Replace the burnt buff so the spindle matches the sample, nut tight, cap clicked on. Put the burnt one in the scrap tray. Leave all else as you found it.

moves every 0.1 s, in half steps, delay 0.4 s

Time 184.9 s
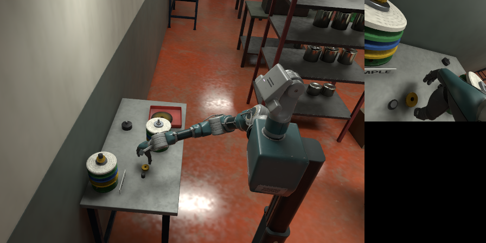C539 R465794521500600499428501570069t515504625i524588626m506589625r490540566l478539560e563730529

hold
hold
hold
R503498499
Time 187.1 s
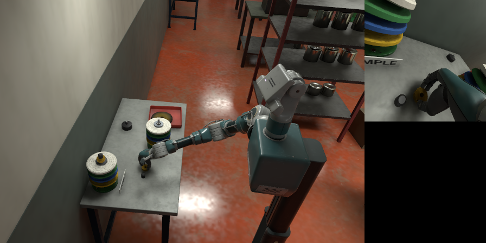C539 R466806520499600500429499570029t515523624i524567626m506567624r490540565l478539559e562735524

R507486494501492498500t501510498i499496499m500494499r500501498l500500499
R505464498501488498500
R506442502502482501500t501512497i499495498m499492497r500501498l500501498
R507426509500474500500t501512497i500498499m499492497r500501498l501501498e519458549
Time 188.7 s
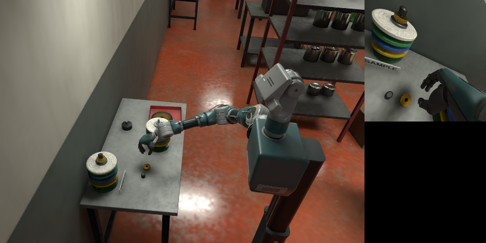C539 R468783524500600500409500542022t515528624i524565625m506565625r490540566l479539560e569720540

R504532491500520500500t500484500i500516500m500516500
R504542491500524500500t500482500i500518500m500518500
R504544491502528501500
R504542491502526501500
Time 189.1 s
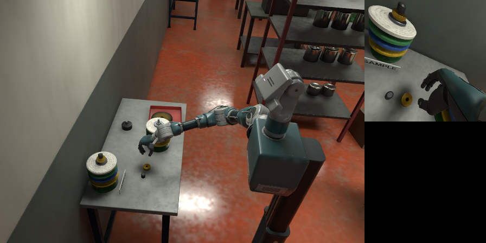C539 R468785523500600500411500546029t515525624i524569626m506569625r490540566l479539560e569722539

R504536491500522500500
R503526493500516500500
R502514494500510500500
R501506496
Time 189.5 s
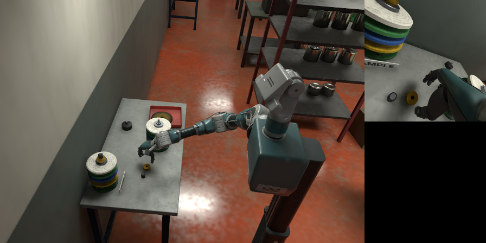C539 R468794522500600500422500562066t515507624i524588626m506588625r490540566l479539560e567728533

hold
R501500496502500501500
hold
hold
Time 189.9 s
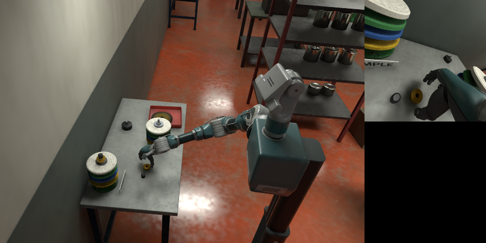C539 R469799521500600500428500570069t515505624i524589626m506589625r490540566l479539560e566732528

hold
R501512498t500507500i500495500m500494500
R500528500t500513500i500490500m500489500
R501534498t500513500i500489500m500488500
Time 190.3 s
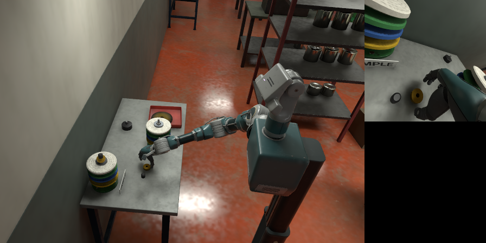C539 R469799520500600500429500570069t515505624i524589626m506589625r490540566l479539560e565733528

R501532498t500511500i500489500m500488500
R503530499t500510500i500488500m500488500
R503524499t500509500i500488500m500489500
R503514499t500501500i500494500m500501500
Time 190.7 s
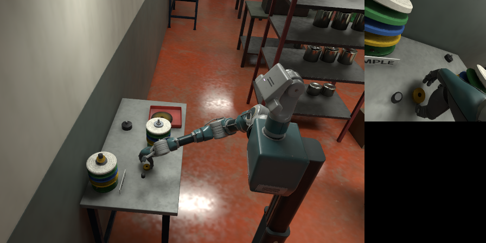C539 R468804521500600500428500570054t515513624i524582626m506582625r490540566l479539560e565734526

Rt501504499i499498499m500498499
Rt502515496i499494498m500494497r500500497l500500497
Rt503524494i498489497m500488496l501500497
R501498496t503525493i499488497m500488496r500500497
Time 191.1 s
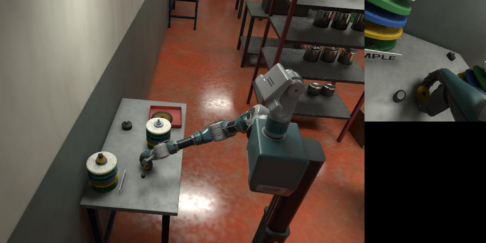C539 R468809521500600500429500570036t514520625i524571626m506571626r490540566l479539560e564735524

R501482496500498500500t503525493i498486497m500487496r500500497l501501497
R501466498500494500500r500500497e504482523
R502450501500488500500
R503442503500484500500r500500497l500500498
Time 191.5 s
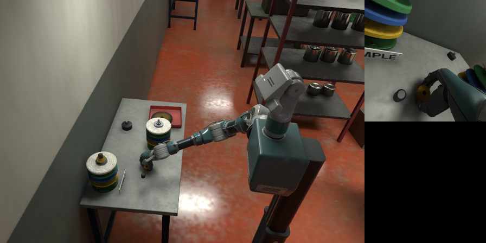C539 R469810521500600500429500570034t515522624i524571625m506571625r490540563l479539557e564736523

R505430509500476500500
R506420513500468500500
R505414515500464500500r500501498l500501498
R506412513500462500500
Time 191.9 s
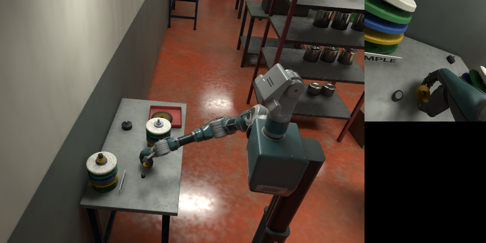C539 R469802521500600500424500565033t515522624i524571626m506570625r490540560l479540555e565733527

R507412514500462500500
R507412516498462499500r499501499l500501499
R506416517498462499500e516432541
R507420520500462500500
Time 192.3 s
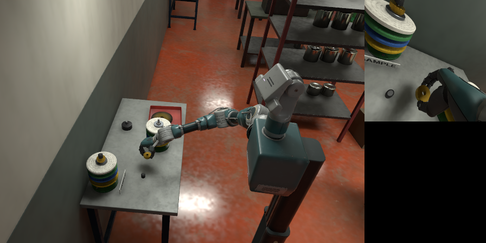C539 R469786524500600500411500546033t515522624i524571626m506570625r490541558l479541553e570724537

R510428528500462500500r500501499
R515438538500464500500
R518450552500464500500
R520458562498462499500
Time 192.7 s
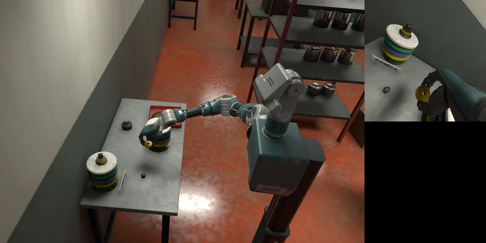C539 R470768528500600500402500519033t515522624i524571626m506570625r490542557l478542551e574710547

R522468574500462500500
R524476581500462500500
R527482582500462500500
R526480584500462500500
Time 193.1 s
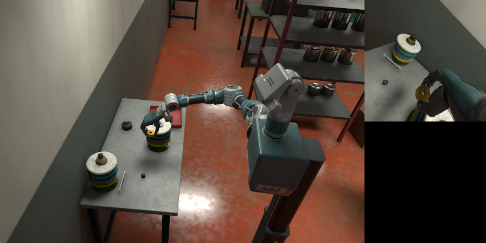C539 R473756538500600500400500491033t515522624i524571626m506570625r490543556l478542551e578699552

R525482581500464500500
R525486572500466500500
R520498551500474500500
R513510531502482501500
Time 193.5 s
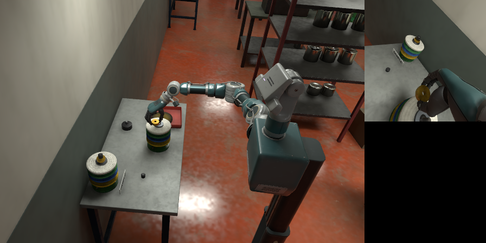C539 R478751556500600500407500463033t515522624i524571626m506570625r490543556l478542551e581695554

R507520514
R503522503
R503516499501500498500
R503506497
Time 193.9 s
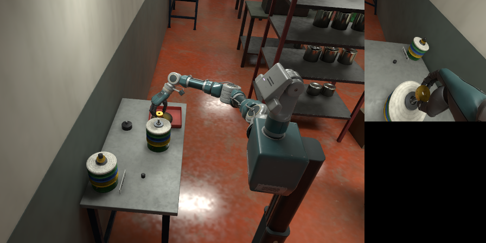C539 R482750571499600499417499444033t515522624i524571626m506570625r490543556l478542551e575697553

hold
hold
hold
hold
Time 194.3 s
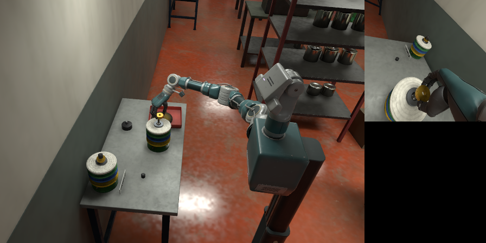C539 R482755573500600499418499442033t515522624i524571626m506570625r490543556l478542551e572699551

hold
R504496495
hold
hold
R501498496t502525493m500489497
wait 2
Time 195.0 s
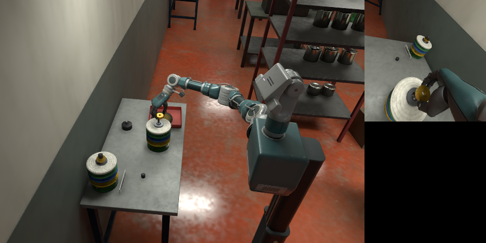C539 R482755572500600499419500442033t515522624i524571626m506570625r490543556l478542551e572699551

R497502497
R493510497
R495516496
R499516497
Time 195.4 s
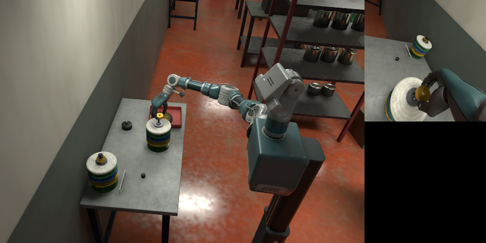C539 R482755572500600499418500442033t514522624i524571626m506570625r490543556l478542551e572699551

R501516496
R503516497
hold
R503500497
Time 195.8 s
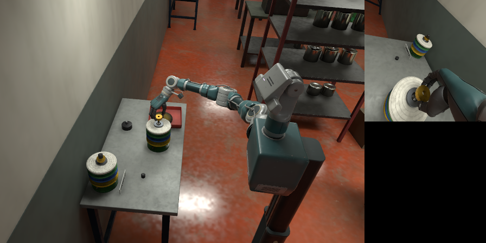C539 R481758572500600499419500442033t514522624i524571626m506570625r490543556l478542551e570700550

hold
hold
R503504497
R503512497
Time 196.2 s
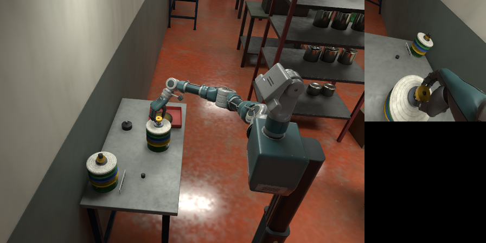C539 R481761572500600499418500442033t514522624i524571626m506570625r490543556l478542551e569702550

R501514496
R501512496502504501500
R501506496502518501500
R503500497502536501500
R503498499502558501500e548482519
R501498498500572500500
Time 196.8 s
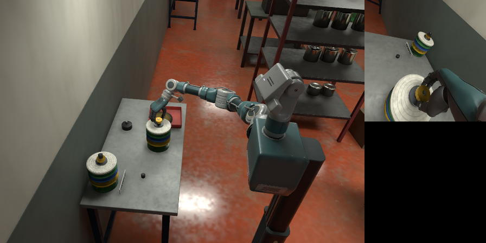C539 R481763572500600499418500442033t514522624i524571626m506570625r490543556l478542551e569703549

R501498498500574500500
R501498496500570500500
R500498496499568502500
R500498496499568502500e510514497
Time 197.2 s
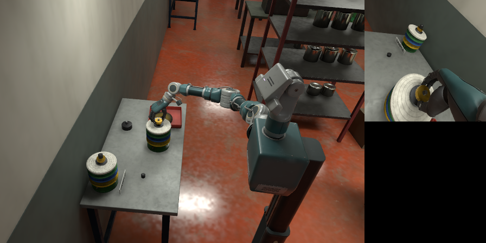C539 R481765572500600500406500465033t514522624i524570626m506570625r490543556l478542551e577701552

R500498496499570502500e501544487
R499498497499576502500t505526492i498487496
R499496497500584500500
R498496499500578500500
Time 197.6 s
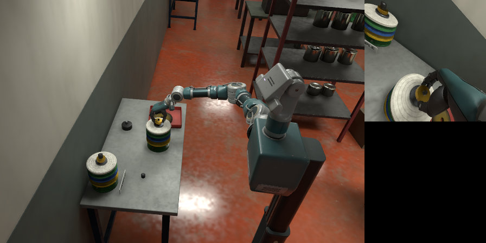C539 R481765572500600500401500517033t514522624i524570626m506570625r490543556l478542551e584695554

R498496499502562501500
R501496498502538501500t507527493
R501496498500516500500
hold
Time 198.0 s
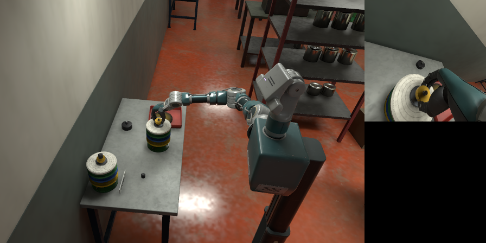C539 R481765572500600500425500567033t513522624i524570625m506570625r490543556l478542551e582703552

R499496497500502500500
R499496497
Rt507526493i499489497m499491497
Rt503512498i499495499m500496499
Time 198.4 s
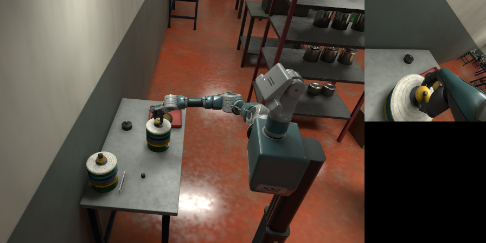C539 R481765572500600501448499586033t513521624i524569625m506569625r490543556l478542551e578708549

R501498498t500499500i499500500m501500500
R499498502i500501500m501501500
R499498504t500499500i500502500m500502500
R498498506498500499500t501500500i500503500m500503500
